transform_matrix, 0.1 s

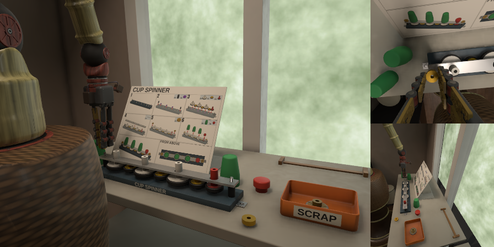R 408 57 109, -1 1 -100, -28 -96 -1, 27. Camera -302 -488 338, 92 33 -21, 33 -94 -4
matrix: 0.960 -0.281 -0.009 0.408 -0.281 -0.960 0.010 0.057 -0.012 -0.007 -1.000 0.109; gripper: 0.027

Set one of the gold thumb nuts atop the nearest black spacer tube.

matrix: 0.960 -0.281 -0.004 0.408 -0.281 -0.960 0.004 0.056 -0.005 -0.003 -1.000 0.101; gripper: 0.019
